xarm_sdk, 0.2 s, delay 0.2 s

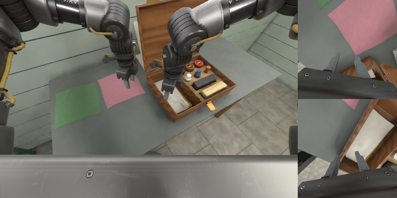R 433 -89 152, 0 0 -100, 94 -34 0, 45. L 500 95 151, 0 1 -100, 94 -34 0, 44. Base. Head 0 57. Camera 120 0 584, 54 0 -84, 0 -100 0
right.set_servo_cartesian([433.3, -88.8, 152.0, 179.8, 0.0, 70.2])
right.set_gripper_position(348)
left.set_servo_cartesian([499.8, 95.0, 151.4, -179.8, -0.3, 70.4])
left.set_gripper_position(343)
base.move(0.0, 0.0, 0.0)
head.move(0.0, 57.2)

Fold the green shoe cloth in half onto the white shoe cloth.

right.set_servo_cartesian([432.5, -87.8, 151.8, 179.7, 0.0, 70.2])
left.set_servo_cartesian([499.5, 95.1, 151.5, -179.9, -0.3, 70.4])
base.move(0.0, 0.0, 13.7)
